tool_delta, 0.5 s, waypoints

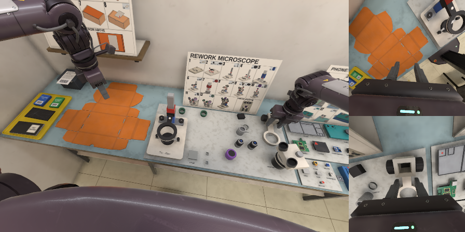R 501 621 378, 0 100 0, 96 0 -27, 41. L -276 408 397, 0 100 0, 58 0 -82, 40. Base. Camera 672, 0 82 57, 100 0 0

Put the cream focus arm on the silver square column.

R500500528500500500500 L500500500 B500500500
